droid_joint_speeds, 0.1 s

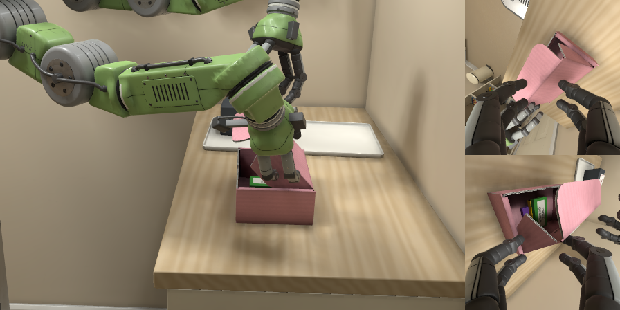R joints 31 13 46 43 98 -132 -50, 590 -288 128, 29 69 -66, 5 68 73, 57, tips 18 -37 146, 18 36 146, -18 37 147, -18 -37 147. L joints -26 43 35 33 75 -138 -63, 569 -150 196, -15 -34 -93, 84 46 -31, 50, tips 19 33 146, 18 -33 147, -18 -33 147, -18 33 146. Torso joints 717. Base. Camera 476 -1289 481, 2 94 -34, 100 -2 3

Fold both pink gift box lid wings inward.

[-0.01, 0.49, -0.18, -0.32, -0.01, 0.01, 0.02, 0.59, 0.000, 0.000, 0.000, 0.000, -0.030, 0.000, 0.000, -0.020, 0.000, 0.000, 0.020, 0.000, -0.39, 0.58, -0.61, -0.13, -0.52, -0.17, -0.77, 0.60, 0.000, 0.000, 0.000, 0.000, 0.000, 0.000, 0.000, 0.000, 0.000, 0.000, 0.000, 0.000, 0.000, 0.000, 0.000, 0.00]
